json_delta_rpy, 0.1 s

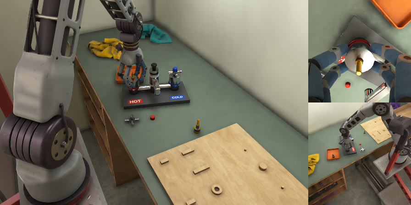R 660 351 86, -1 0 -100, 95 33 -1, 36, tips 19 -27 146, 18 26 146, -18 27 146, -18 -27 146. Base. Camera 348 -484 690, 34 69 -64, 90 -44 -1

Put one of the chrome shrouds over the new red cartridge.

{"arm": {"grip": 0.39}}
